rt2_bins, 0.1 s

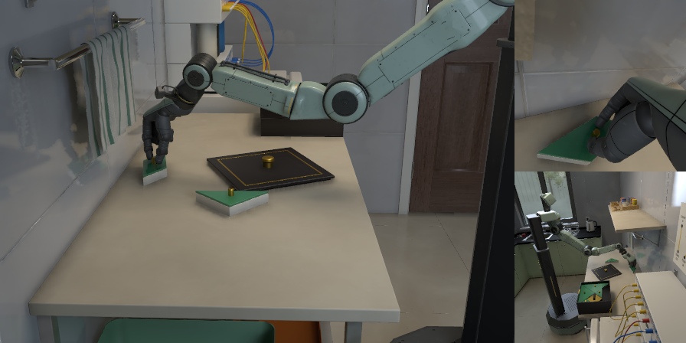R 673 -515 850, 20 5 -98, 20 -98 -1, 10, tips 20 35 149, 21 76 151, 8 52 89, -13 48 79. Base. Camera 1129 875 1332, -45 -83 -34, -88 48 0

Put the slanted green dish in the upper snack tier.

0 128 128 128 128 128 128 250 128 129 128 128 127 128 128 128 128 128 128 128 128 128 128
